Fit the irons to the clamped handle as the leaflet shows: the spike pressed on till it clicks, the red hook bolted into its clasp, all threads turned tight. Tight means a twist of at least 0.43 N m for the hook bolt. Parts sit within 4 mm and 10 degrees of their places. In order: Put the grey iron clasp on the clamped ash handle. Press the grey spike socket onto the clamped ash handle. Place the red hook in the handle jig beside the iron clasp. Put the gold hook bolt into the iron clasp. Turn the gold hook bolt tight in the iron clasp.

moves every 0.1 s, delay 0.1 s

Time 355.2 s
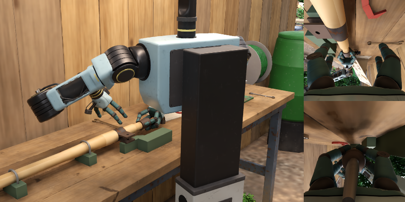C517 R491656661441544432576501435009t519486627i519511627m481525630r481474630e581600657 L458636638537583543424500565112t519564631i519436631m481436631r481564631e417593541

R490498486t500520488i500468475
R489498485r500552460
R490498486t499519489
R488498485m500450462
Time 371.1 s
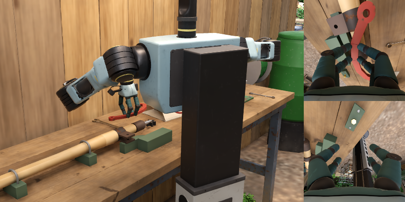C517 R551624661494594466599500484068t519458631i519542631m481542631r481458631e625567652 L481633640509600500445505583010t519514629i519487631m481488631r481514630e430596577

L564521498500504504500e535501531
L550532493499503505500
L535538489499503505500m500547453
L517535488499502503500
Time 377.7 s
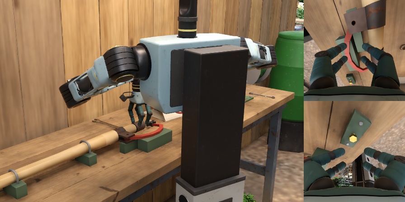C517 R551651661494594466599500484034t519475610i519526611m481526611r481474611e621575654 L486638632502600496441504581034t519525631i519475631m481475631r481525631e431593580

Rt500503499i500499499m500497499r500500499 L429503534497483504500
Rt500501500i500501500m500501500r500499500 L427507533498482504500
Rt500497502 L426508531500481504500
Rt500498501i500502501 L425508530502480503500
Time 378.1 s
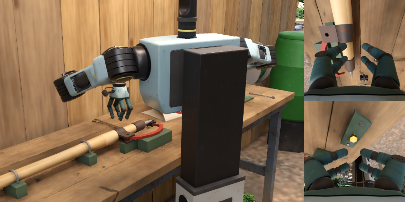C517 R551651661494594466599500483024t519480608i519520608m481519608r481480608e622575654 L463638643500600491427506568034t519525631i519475631m481475631r481525631e427588580

L425507528505480502500
L430507525507481500500
L439506521508484499500
L456505515507488499500
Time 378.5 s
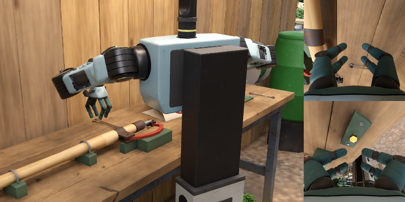C517 R551651661494594466599500483028t519478609i519522609m481522609r481478609e622575654 L438640653501600494413504549034t519525631i519475631m481475631r481525631e426586580

R500499499 L474503509505493500500
L488502504
hold
hold
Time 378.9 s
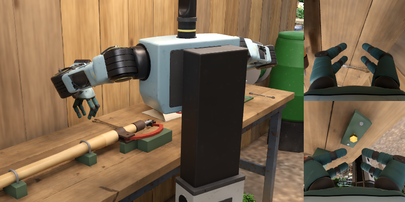C517 R551651661494594466599500483028t519478609i519522609m481522609r481478609e622575654 L427642658503600500408502540034t519525631i519475631m481475631r481525631e426585580

hold
hold
hold
R500506499
R499514499
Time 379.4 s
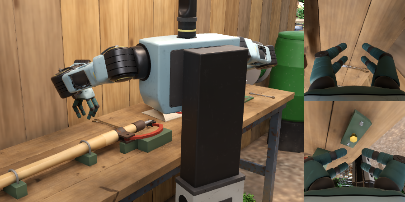C517 R551651661494594466599500483028t519478609i519522609m481522609r481478609e622575654 L426642658502600501408502540034t519525631i519475631m481475631r481525631e426585580

R499522498501500500500
R499526498
R500522499
R501515499
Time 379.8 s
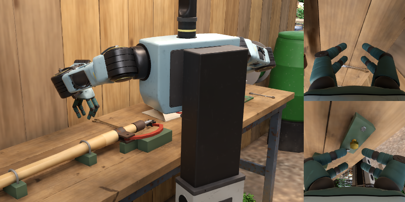C517 R550658661494594466599500483028t519478609i519522609m481522609r481478609e620577654 L426642658502600501408502540034t519525631i519475631m481475631r481525631e426585580

R500507499
hold
hold
hold
Rt500505500i500495500m500495500r500505500
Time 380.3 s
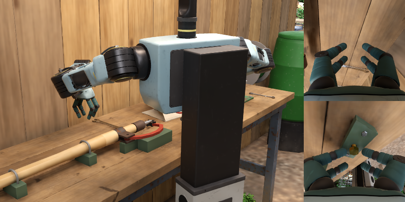C517 R550661661494594467599500483028t519478609i519522609m481522609r481478609e619579654 L426642658502600501408502540034t519525631i519475631m481475631r481525631e426585580

hold
Rt500505500i500495500m500495500r500505500
Rt500505500i500495500m500495500r500505500
Rt500501500i500499500m500499500r500501500
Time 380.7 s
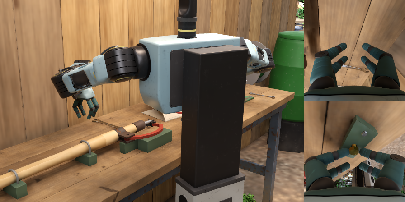C517 R550661661494594467599500483017t519483609i519517609m481517609r481483609e619579654 L426642658502600501408502540034t519525631i519475631m481475631r481525631e426585580

Rt500506496i500491495m500491495r500509495
Rt500512490i500482486m500483486r500517486
Rt500515487i500479480m500480481r500521480
Rt500512491i500482484m500488490r500512490
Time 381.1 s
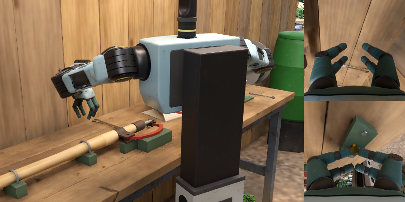C517 R550661661494594467599500483011t519487607i519513608m481506602r481494602e619579654 L426642658502600501408502540034t519525631i519475631m481475631r481525631e426585580

Rt500511494i500483488m500494498r500506498
Rt500509495i500486490m500496500r500504499
Rt500508496i500487492m500497500r500503500
Rt500506497i500489493m500499500r500501500
Rt500505498i500492495m500501501r500499501
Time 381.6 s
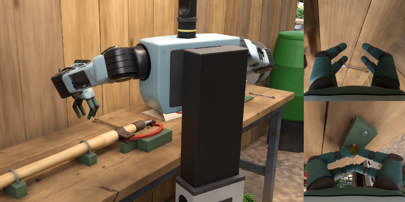C517 R550661661494594467599500483011t519487608i519514608m481506604r481494604e619579654 L426642658502600501408502540034t519525631i519475631m481475631r481525631e426585580

Rt500504499i500494497m500503502r500498502
R500497499t500503499i500496497m500504502r500496502
R500493499t500502499i500497498m500504502r500496502
R500485499m500504502
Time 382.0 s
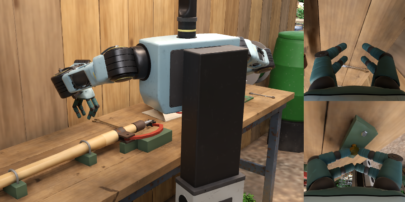C517 R550661661494594467599500483012t519486609i519514609m481508606r481492606e619579654 L426642658502600501408502540034t519525631i519475631m481475631r481525631e426585580

R500475499500499500500t500502499
R498467498500495501500t500503498i500495497m500499500r500501500
R495464496501489503500t500504498i500493496m500497499r500502499
R489466495502480505500t500505497i500492495m500496498r500503498
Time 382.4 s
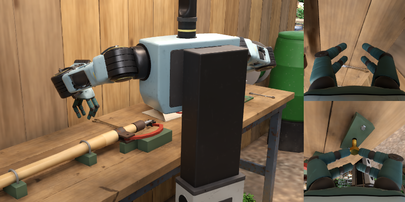C517 R550654661494594467599500485013t519486609i519515609m481512607r481489607e621576654 L426642658502600501408502540034t519525631i519475631m481475631r481525631e426585580

R483471493503471507500i500493496m500498499r500502499
R478476492503464508500t500504498i500494496r500501500
R475481490503461509500t500503499i500495497m500502501r500498501e479503514
R472485489503459510500t500502499i500496498m500503502r500497502
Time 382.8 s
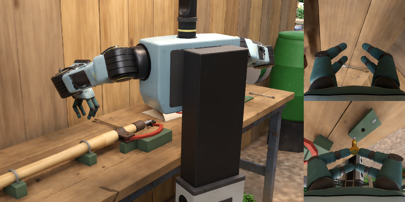C517 R546644659497595469599508514012t519486609i519514609m481509606r481492606e619575656 L427642658502600501408502540034t519525631i519475631m481475631r481525631e426585581

R470488488504459511500i500497498m500503502r500497502
R469490487504459511500t500502499m500503501r500497501
R467491486504459511500
R466492485504459511500i500496498m500500499r500500499
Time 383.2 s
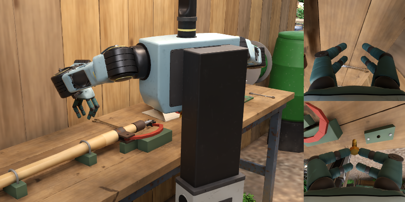C517 R536640656500596472580517558013t519486610i519515609m481511608r481489608e611577660 L426642658502600501408502540034t519525631i519475631m481475631r481525631e426585580

R465494484505459511500t500504498i500494497m500497499r500502499
R464494484505459511500t500505497i500492495m500496498r500504498
R463494483506459511500
R463494483506459510500t500504497i500493496r500502499
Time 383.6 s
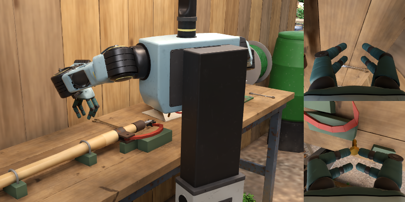C517 R524638651501597477541521589012t519486610i519514609m481510607r481490607e600580664 L426642658502600501408502540034t519525631i519475631m481475631r481525631e426585580

R462494482506459510500t500503498i500495497m500501501r500499501
R462494481507459510500i500496497m500502501r500498501
R462494480507459509500t500502499i500497498m500503502r500497502
R462493481509459509500e459497504
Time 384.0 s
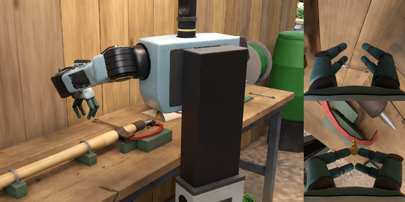C517 R511636645499599484492516598012t519486609i519515609m481510606r481491606e588581666 L426642658502600501408502540034t519525631i519475631m481475631r481525631e426584580

R462493481509459508500e458494503
R463493481510459508500i500495498
R464493480510459507500t500503498i500495497m500499499r500501499
R466493480511459506500
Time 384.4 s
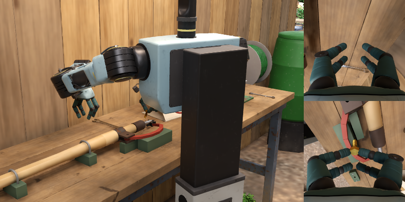C517 R498634639495600493446504584013t519486610i519515609m481511608r481489608e573580667 L426642658502600501408502540034t519525631i519475631m481475631r481525631e426585580

R467493481512459505500
R469495482513459503500
R471496483514459502500
R473498484515460501500
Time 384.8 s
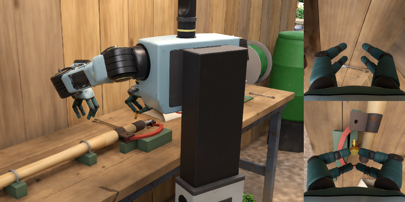C517 R487632633491600503414491549013t519486609i519515609m481511607r481490607e560577666 L426642658502600501408502540034t519525631i519475631m481475631r481525631e425585580

R476499485515460500500
R479502487516461499500
R482505488517461497500
R486510490516463496500
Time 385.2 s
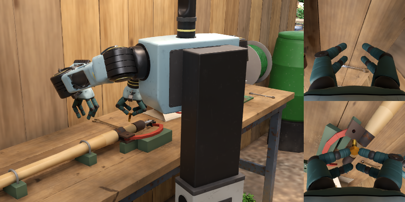C517 R478632628487598515401486503013t519486609i519515609m481511607r481490607e549573662 L426642658502600501408502540034t519525631i519475631m481475631r481525631e425585580

R490514492515467495500
R494518495512474496500
R497519497509483497500
R499517499505490498500
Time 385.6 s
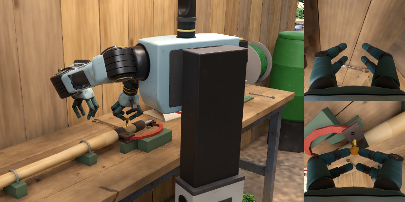C517 R473636626483595526408494462013t519486609i519515609m481511607r481490607e541570658 L426642658502600501408502540034t519525631i519475631m481475631r481525631e425585580

R501512499
R502506499
hold
hold
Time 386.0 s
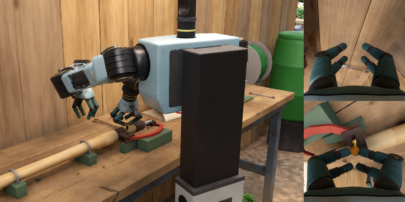C517 R473641625483594529411498454013t519486609i519515609m481511607r481490607e539571657 L426642658502600501408502540034t519525631i519475631m481475631r481525631e426585580

R501500500
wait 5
R502499499
hold
hold
R502500500
hold
hold
hold
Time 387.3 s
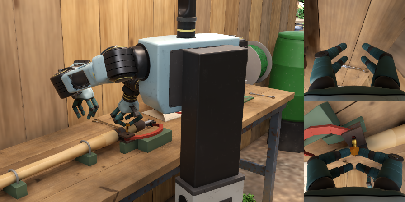C517 R473641625483594529411498454013t519486609i519515609m481511607r481490607e539571657 L426642658502600501408502540034t519525631i519475631m481475631r481525631e425585580

R501502500
R501505500500500499500e500505499
R502509500e500509498
R502510501500500498500
R502509500
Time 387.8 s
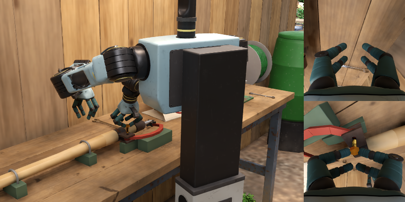C517 R473643626483594529411499454013t519486609i519515609m481511607r481490607e539572657 L426642658502600501408502540034t519525631i519475631m481475631r481525631e425585580

R501506500
hold
hold
hold
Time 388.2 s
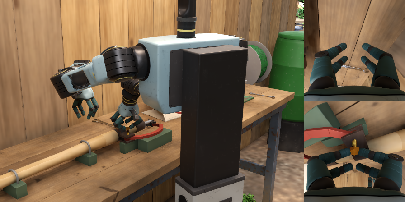C517 R473645626485594529411500454013t519486609i519515609m481511607r481490607e539574656 L426642658502600501408502540034t519525631i519475631m481475631r481525631e425585580

R502503499
R502506499
R502510499
R501511500
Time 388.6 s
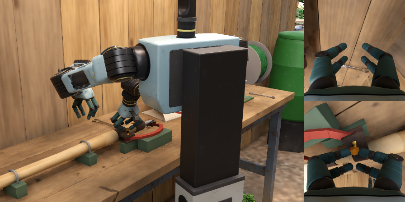C517 R473647626485594529411500454012t519486609i519515609m481511607r481490607e539574656 L426642658502600501408502540034t519525631i519475631m481475631r481525631e425585580

R501511500i499494497r500501500
R501509500501502501500t500503499i499493496m500498499r500502499
R503505501501514501500t500504498i500494497m500497499r500503499
R507502501500530500500i500497500m500498500r500501500
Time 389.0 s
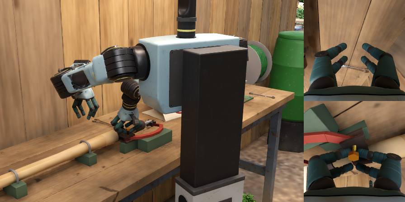C517 R473650626485594530410500455006t519488608i519511607m481510606r481491606e539576655 L426642658502600501408502540034t519525631i519475631m481475631r481525631e426585580

R510500500500548500500t500501500i500500501m500501501r500499501
R512500499500562500500i500500501
R514500497501570500500e490522482
R514499495501573500500m500502501r500498501e493524482
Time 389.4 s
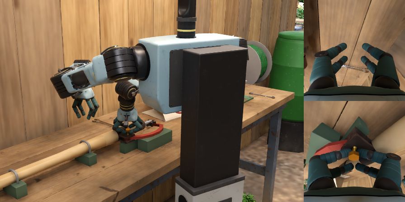C517 R476651626503594533400500510006t519489608i519511608m481510607r481491607e536580652 L426642658502600501408502540034t519525631i519475631m481475631r481525631e425585580

R513500492501573500500e495522484
R511500490501573500500i500500501e496512489
R509500488501573500500m500501501r500499501e496503494
R506500487500574500500t500500501i500501500m500501501r500499501e499501499
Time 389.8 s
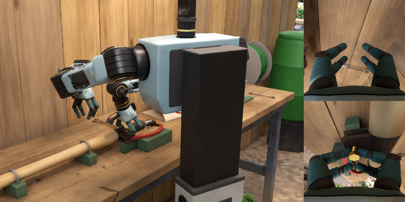C517 R481651624527594520442500581007t519489608i519511608m481511608r481489608e534586647 L426642658502600501408502540034t519525631i519475631m481475631r481525631e426585580

R503500486500574500500 L501499499
R500500486500574500500
R497500487500574500500t500499500
R495500488500574500500
